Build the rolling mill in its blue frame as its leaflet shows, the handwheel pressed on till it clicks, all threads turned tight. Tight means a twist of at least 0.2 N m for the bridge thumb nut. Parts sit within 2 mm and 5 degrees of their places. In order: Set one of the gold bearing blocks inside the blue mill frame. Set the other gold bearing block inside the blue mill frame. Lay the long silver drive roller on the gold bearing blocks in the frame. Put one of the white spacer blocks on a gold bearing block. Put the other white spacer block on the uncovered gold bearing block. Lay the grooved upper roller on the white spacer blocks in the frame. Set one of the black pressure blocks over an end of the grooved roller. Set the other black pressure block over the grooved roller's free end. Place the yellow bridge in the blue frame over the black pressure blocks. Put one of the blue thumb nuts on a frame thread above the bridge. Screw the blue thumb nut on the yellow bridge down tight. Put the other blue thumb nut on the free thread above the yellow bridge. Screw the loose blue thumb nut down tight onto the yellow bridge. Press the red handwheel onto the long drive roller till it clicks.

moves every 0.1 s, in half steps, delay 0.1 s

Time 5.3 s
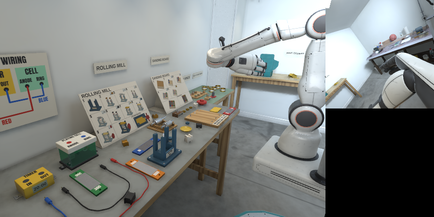C520 R625539537544534583590491456136t521485675i530648677m506649678r482650673l460647646e650490446

hold
B502498500
B507492500
R501500501 B515484500
B523476500
B529470500
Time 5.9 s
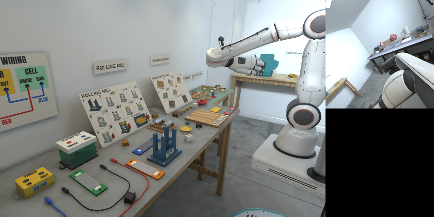C520 R625539543544534583590491457136t521485675i530648677m506649678r482650673l460647646e650490450

B534464501
B539459501
B542456500
B544454500
R501500501 B546453501
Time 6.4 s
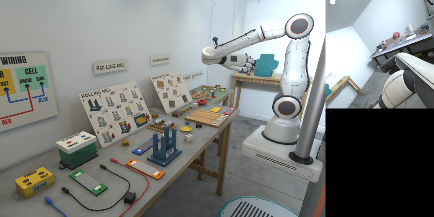C520 R625539573544534583590491457136t521485675i530648677m506649678r482650673l460647646e650490478

B546452501
B544454500
B540458500
B536462500
B531467500
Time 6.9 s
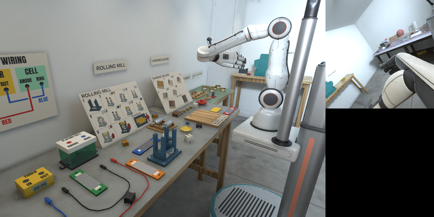C520 R624539608544534583590491457136t521485675i530648677m506649678r482650673l460647646e649490513

B525473500
B519480501
B512488501
hold
hold
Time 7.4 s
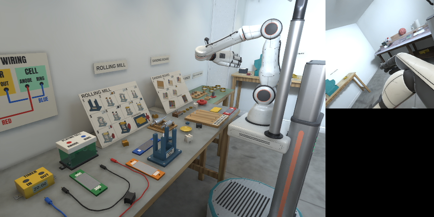C520 R624539624544535583590491457136t521485675i530648677m506649678r482650673l460647646e649490532

hold
hold
hold
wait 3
Ri501500500m501500500r500485502l500497502
Ri503500500m502500500r501441491l502469509
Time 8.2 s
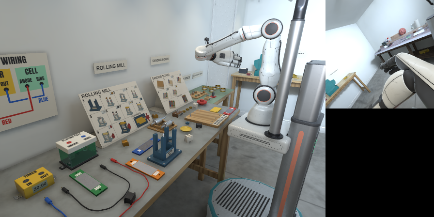C520 R624539623544534583590491457136t521485675i530648677m506649678r482650673l460647646e649490532

Rm503500500r502416458l509424494
Ri503501500r503429424l511414454
Rr501467434l506446433
Rr501494465l502484452
Rl500502479
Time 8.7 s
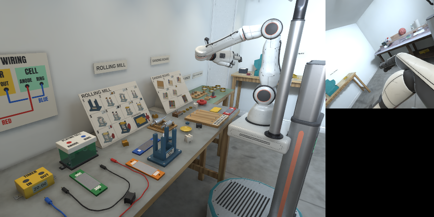C520 R624539623544534583590491457136t521484675i534649677m509649678r485556604l470554607e649490532

Ri500499500r501501497l501501494
R492500494499494501500t500506502i500494501m500494500l501501495
R474498483496486501500t500511501i500489500m500488500
R452496467491472502500t500511501i500493499m500488500
R433496455487458506500t500511500i500496498m500488500
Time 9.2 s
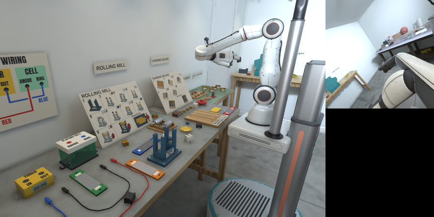C520 R621539621539536585592491461130t522490677i534639680m509643678r486557594l470555585e650490531

R422496449484450506500t500511500i500494499m500488500
R417496445480446504500t500512500i500489500m500488500
R418498447479442503500t500512500i500488500m500488500
R422498449479440500500t500511500i500488500m500488500
R425498452479440497500t500510500i500488500m500488500
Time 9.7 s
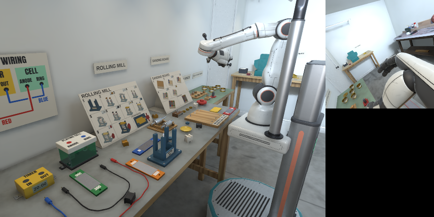C520 R597539608498550587599492507095t522508677i533625678m509624678r486557594l470555585e665491527

R426500453480440496500t500510500i500488500m500488500
R429500453479442495500t500510500i500488500m500488500
R429500453481440493500t500509500i500488500m500488500
R430500455484440491500t500509500i500488500m500488500
R432500453484440488500t500510500i500495500m500495500
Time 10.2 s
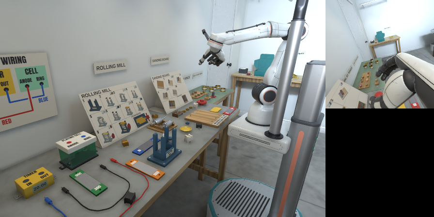C520 R575541593459565564581493559060t522524677i534606678m509604678r486557594l470555585e679494529

R432502453484440488500t500510500i500495500m500496500
R433502452485440486500t500504499i500496499m500496499l500500499
R433502452488440484500t501518495i499487497m500488496r500500497l500501497
R433502452491440484500t500501500i500499500m500499500r500500501l501500500
R434504449494440484500t501514497i499495499m500495498r500500498l501500499
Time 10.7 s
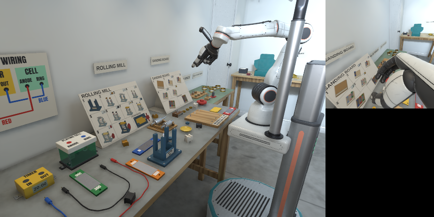C520 R555543578445579528538494592035t522537676i533594677m509593677r486557593l469556584e685496529

R435506445494440484500t499493502i501505501m500506502r500500502l501499502
R437508444495442483500i501503501l500500501
R438510442500442482500
R439512437501440483500t500497501
R442514434502442485500
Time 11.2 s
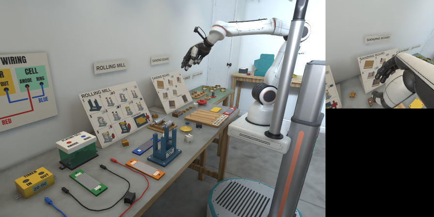C520 R537546561455589496483496599037t521537676i534596678m509596677r486557594l470555585e679494528

R445516432505442485500
R448518426508442485500
R452522422509442486500
R454526418511442488500
R455532417512442489500
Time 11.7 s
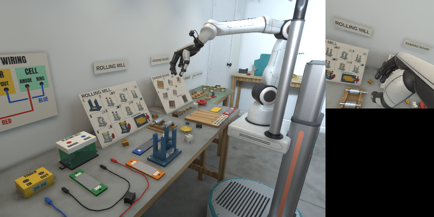C520 R524551542476596483438498578038t521537677i534596678m509596678r486557594l470556585e666491529

R454536415512444489500
R456544414512444492500
R456554414514442495500
R462564424516446497500
R468574437513450497500
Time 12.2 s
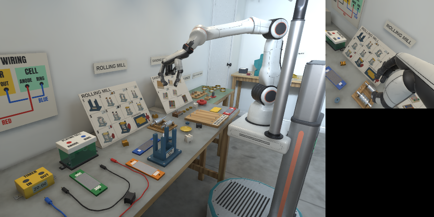C520 R511563517497600491404500529038t521537677i534596678m509596678r486557594l470556585e649490528

R480566459508462501500
R491552481505474503500
R500532494503486503500
hold
R503502503499498501500
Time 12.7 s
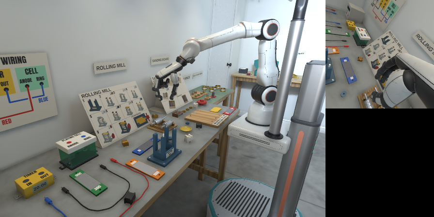C520 R506578507501600501400501498038t521537677i534596678m509596678r486557594l470556585e639491527

hold
hold
hold
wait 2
R504496502
hold
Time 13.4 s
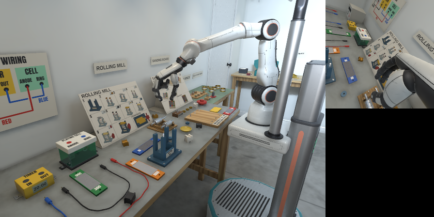C520 R506579507500600500400500497038t521537677i534596678m509596678r486557594l470556585e639491527

hold
R501500501
hold
R500500506
R496506520500504500500
R493516538499508501500
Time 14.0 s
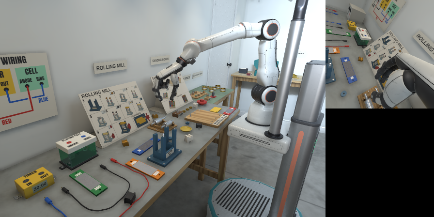C520 R506579507500600500400500497038t521537677i534596678m509596678r486557594l470556585e639491527

R488526556497518500500
R483532571497530503500
R481534575497536503500
R483536574498538504500
R483534571498538504500
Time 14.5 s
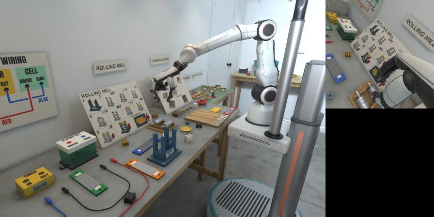C520 R502587523499600497402500518038t521537677i534596678m509596678r486557594l470556585e635492528

R483532568500538503500
R483530566501538504500
R485532564501538504500
R485532564501536504500
R485534564501538504500
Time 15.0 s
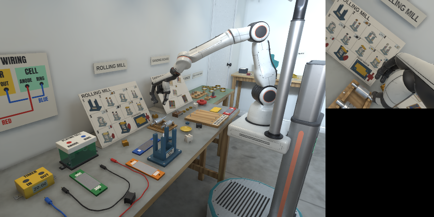C520 R497596541495600496414498552038t521537677i534596678m509596678r486557594l470556585e627494529

R485534564502538506500
R484536563502538506500
R483540566501538504500
R483542568501538504500
R485544564504536504500
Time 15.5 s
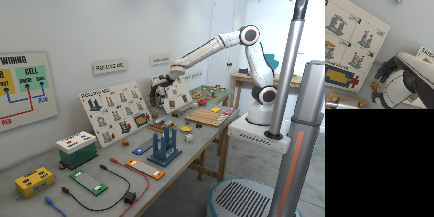C520 R492605557491600497435496576038t521537677i534596678m509596678r486557594l470556585e615499531

R487544557504532504500
R491540541503522503500
R496530522503512503500
R499514508
hold
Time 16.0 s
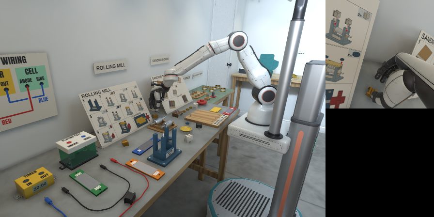C520 R488617572488599501458494591038t521537677i534596678m509596678r486557594l470556585e604505534

hold
hold
hold
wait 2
R504496499
hold
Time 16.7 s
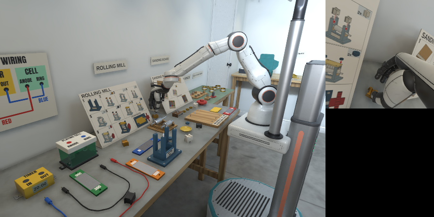C520 R488618573488599502459493591038t521537677i534596678m509596678r486557594l470556585e603506534

hold
hold
R506512498
R509526495500502500500
R509538495
R506542498
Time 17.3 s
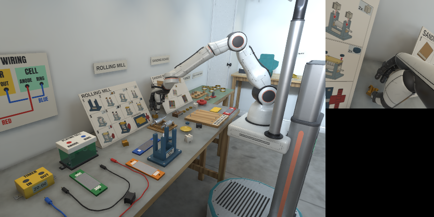C520 R489621572488599502460493591038t521537677i534596678m509596678r486557594l470556585e603506534

R504538499
R503528500
R503516500
R503510500
hold
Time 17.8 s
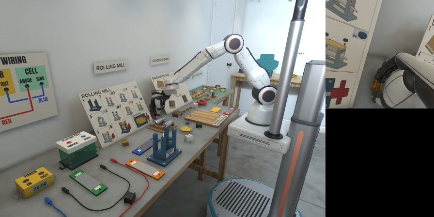C520 R489630572488599502460493591038t521537676i534596678m509596678r486557594l470556585e599509534

hold
R504508502500500500500t500502500i500497500m500498500
Rt500504500i500495500m500496500
Ri500495500m500496500
Ri500495500m500496500
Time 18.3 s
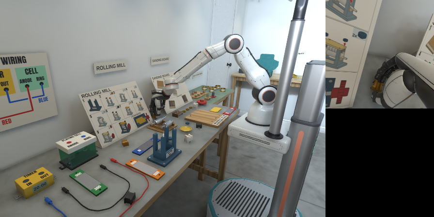C520 R489630572488599501460494591034t521538676i534594678m509594678r486557594l470556585e599509534

R503508503t500504500i500495500m500496500
Rt500504500i500494500m500496500
Rt501505500i499500500m500496500
Rt501506500m500496500
Rt501507500m500496500
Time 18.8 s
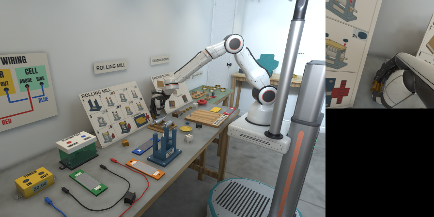C520 R489630571488599501460494591027t521539677i534587678m509588678r486557594l470556585e599509534

Rt501507500i500501500m500501500
Rt501507498i500496499m500498499r500500499l500500499
Rt501515495i499492498m500494497r500500496l501501497
Rt502523493i499489497m500489496l501501496
Rt502524493i499490497m500489496r500500496l501501496
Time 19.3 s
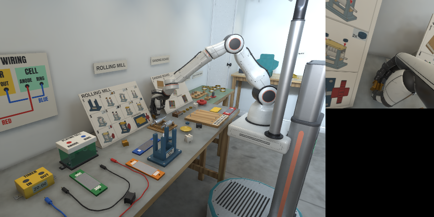C520 R489630571488599501460494591023t521542677i533587678m509587678r486557593l470556584e599509534

Rr500500496l501501496
Rr500500496
Rr500501496l500501497
Rr500501496l500501497
hold
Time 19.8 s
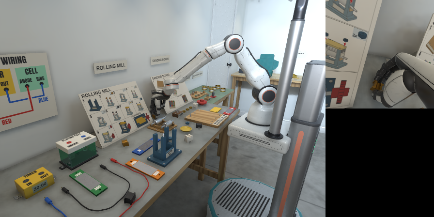C520 R489630572488599501460494591022t521543676i534585677m509586678r486557586l470557578e599509534

R503506503r500501496l500501497
R504496502
R503480500r499501497l500501497
R503454492501494501500
R505434482501488501500m499489495r499502498
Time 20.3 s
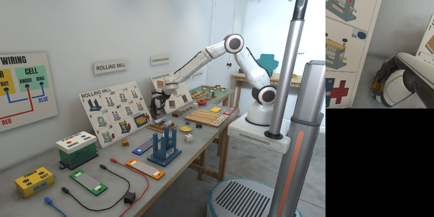C520 R489629572488599501460494591021t521543676i534586678m509586678r486559581l469559574e600508534

R510424467500476500500
R513426451500466500500
R513434440500462500500
R514444434499462499500
R515454433499462499500
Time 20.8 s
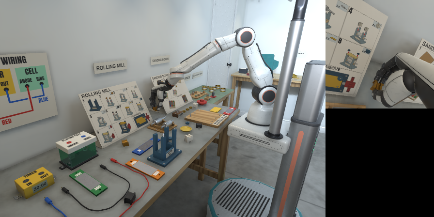C520 R491613563487599500442493581021t521543676i534586678m509586678r485560579l469560572e614499532

R515462433497462500500
R515466430497460500500
R515470433499462501500
R515474433497462500500
R514476434497462500500
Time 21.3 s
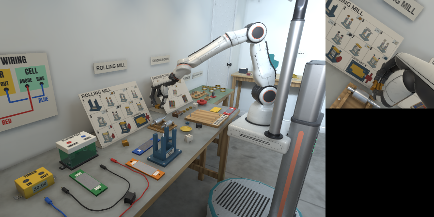C520 R495601542489599495415493552021t521543676i534586678m509586678r485560579l469560572e626494529

R514478434497462500500
R513480433497462500500
R513482433497462500500
R514482434499462499500
R514484434497462500500
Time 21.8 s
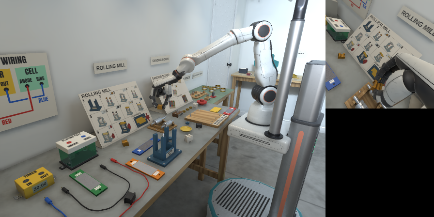C520 R498596523492599492402494519021t521543676i534586678m509586678r485560579l469560572e631493529

R513484433497462500500
R514484431497462500500
R514484431496462498500
R513486430496462498500
R511488428497460500500
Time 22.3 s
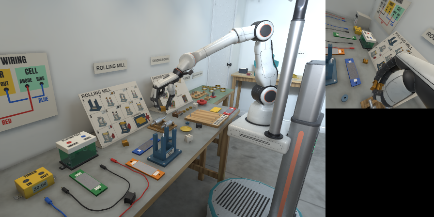C520 R502593505496599490402494482021t521543676i534586678m509586678r485560579l469560572e632493528

R513488427497460500500
R514488426496462498500
R516486422496462498500
R516488422497462500500
R516490419497462500500
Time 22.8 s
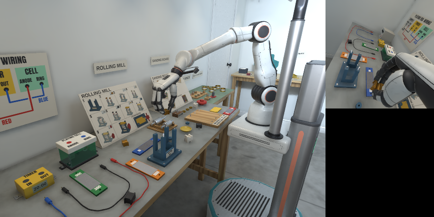C520 R505590486500599489413495451021t521543676i534586678m509586678r485560579l469560572e628494525

R516494416499462499500
R515500414497464497500
R516506422496468498500
R513512443497478500500
R508516466497488500500
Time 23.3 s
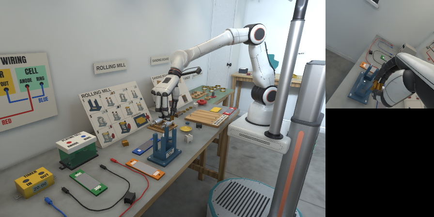C520 R509590462505599490437495422021t521543676i534586678m509586678r485560579l469560572e619497520

R504510483
R502502496
hold
hold
hold
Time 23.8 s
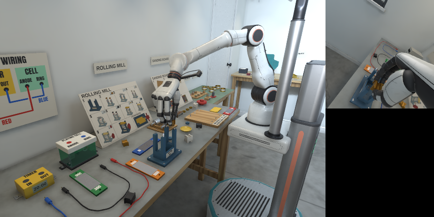C520 R510592457505599490442495419021t521543676i534586678m509586678r485560579l469560572e617498519

hold
R500506503
R501512504500502500500
R501518504
R501518501
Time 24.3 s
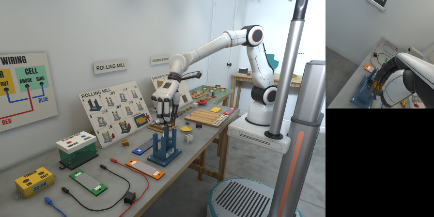C520 R510594457506599489441495420021t521543676i534586678m509586678r485560579l469560572e617499519

R501514501
R503508500
R503504500
R503504500
R503506500
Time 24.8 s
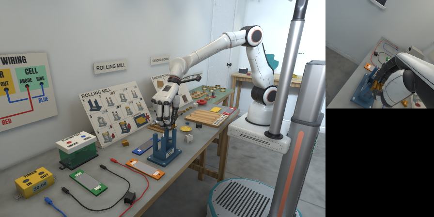C520 R510597457505599489441495420021t521543676i534586678m509586678r485560579l469560572e616499519

R503508500
hold
hold
R504502502
R505498503
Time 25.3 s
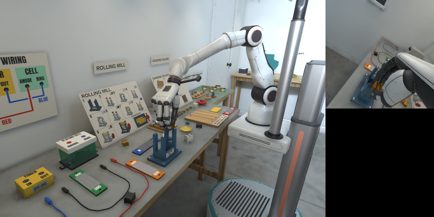C520 R510597457505599489441495420021t521543676i534586678m509586678r485560579l469560572e615499519

R504500502
R500500500
R501500499
R503498500
hold
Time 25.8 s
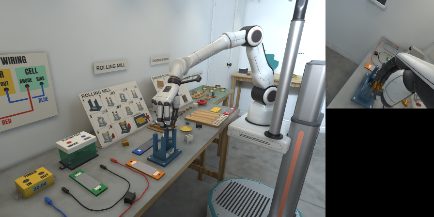C520 R510598457506599490441495420021t521543676i534586678m509586678r485560579l469560572e615499519

R504496502
R503496503
R501498504
R500498503500498500500
hold
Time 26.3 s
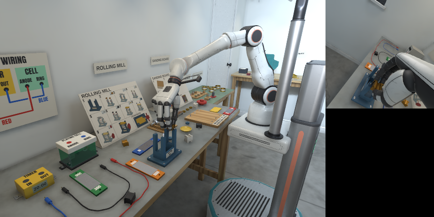C520 R510598458505599489441495419021t521543676i534586678m509586678r485560579l469560572e616499519

R500498500
R500498500
R501498499
hold
R503500500
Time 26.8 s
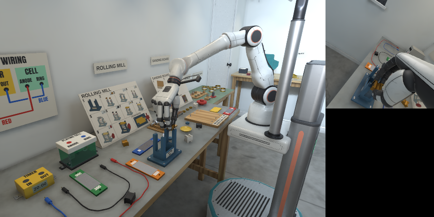C520 R510598458506599490442495419021t521543676i534586678m509585678r485560579l469560572e615499519

R503502500
hold
hold
hold
R501514501t501522494m499489495r500501500
R501534501
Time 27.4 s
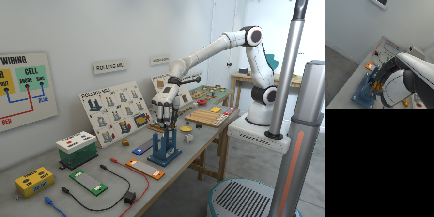C520 R510599458506599490442495419021t521543676i534586678m509586678r485560579l469560572e615499519

R501550501
R501554501
R501554501
R501548501
R504534502
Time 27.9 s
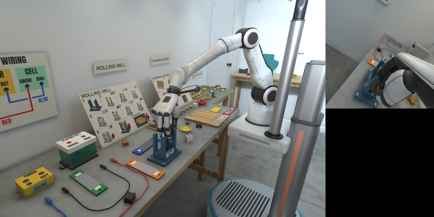C520 R510610458506599490442495419022t521543677i534585678m509585677r486561580l469560572e610502517

R504524502
R501508501
R501500501
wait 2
Rt500511497i499496499m500494498
Rt501500500i500499500m500499500
Rt500499500i500501500m500501500
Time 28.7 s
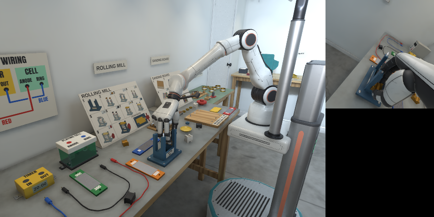C520 R510617458506599489442495419023t521542677i534586678m509586678r486561580l469560572e608503517

R503502500t500499500i500502500m500502500
Rt500499500i500502500m500502500
Rt500498500i500503500m500503500
Rt500495500i500506500m500507500r500499502l501497503
Ri500506500r500497509l500498504
Rt500499500r500499507l501497508
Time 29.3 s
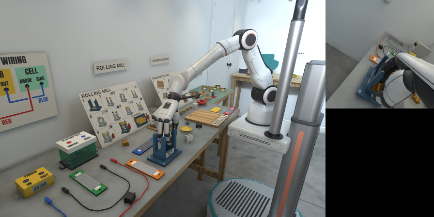C520 R510618458506599490442495419031t521538677i534590678m509590678r486561580l469559573e608503517

Ri500502500r500499504l500499505
Rr500500503
Rl501500502
R501498501r500500503l501500502
Rr500500503l501500502
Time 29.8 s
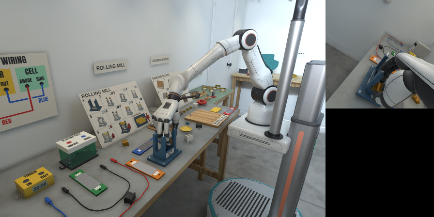C520 R510618458506599490442495419036t522537677i534595678m509595678r486558589l469556580e608503517

Rr500500503l500500503
hold
R501494501t500499500i500501500m500502500r500499502
R501480501l501500501
R503462500m500501500r500499501
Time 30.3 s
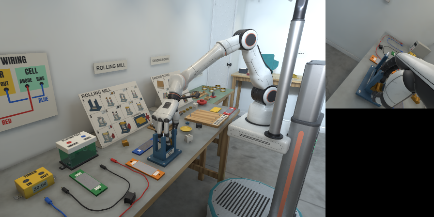C520 R510617458506599489442495419037t521537677i534595678m509596678r486558593l469556584e608503517

R503440500
R503426500
R501416501
R499416501
R488422505500504500500
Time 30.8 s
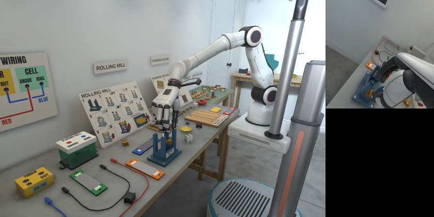C520 R510602458505599489442494419038t521536677i534596678m509596678r486557594l470556585e614500519

R474436510500508500500
R449462518499510499500
R428488524499514499500
R413512529500518500500
R410526529499520501500
